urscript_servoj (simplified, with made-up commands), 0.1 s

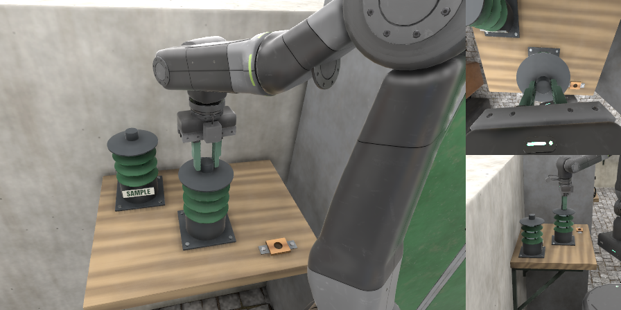R joints -5 15 92 0 74 23, 457 -32 204, 0 0 -100, -31 -95 0, 30. Torso joints 348. Camera 19 290 596, 61 -56 -56, -64 -77 6
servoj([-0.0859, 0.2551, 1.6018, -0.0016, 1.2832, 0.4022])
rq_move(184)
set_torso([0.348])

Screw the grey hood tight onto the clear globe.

servoj([-0.0843, 0.2563, 1.6017, -0.0016, 1.2836, 0.8596])
rq_move(255)
